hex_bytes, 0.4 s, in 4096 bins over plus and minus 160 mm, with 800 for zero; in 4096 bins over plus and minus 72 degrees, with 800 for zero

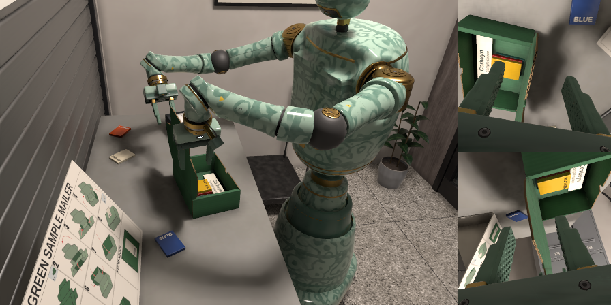R -188 594 1138, 28 71 -65, 93 -3 38, 44. L -64 548 813, -5 98 17, -93 2 -37, 62. Base. Camera 790, 2 53 85, 100 -5 0

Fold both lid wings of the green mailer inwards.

7E880595D80D7F87F3A2B8047E99CC7F27F9802A2B800800800
